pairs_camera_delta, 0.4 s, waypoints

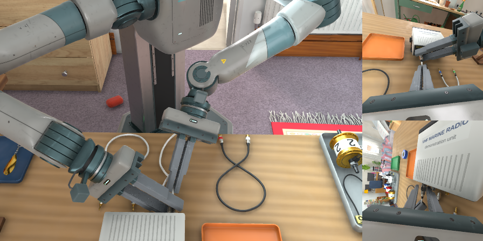R -19 182 711, 78 53 32, -61 57 55, 27. L -18 148 756, -27 95 -17, -94 -30 -19, 4. Camera 677, 0 -73 -69

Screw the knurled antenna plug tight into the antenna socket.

R: position x=-1 y=+1 z=+0 rotation rx=+0.8 ry=-25.6 rz=+27.4 grip=-1 | L: position x=-1 y=+0 z=+0 rotation rx=+0.0 ry=-0.1 rz=-0.1 grip=-4
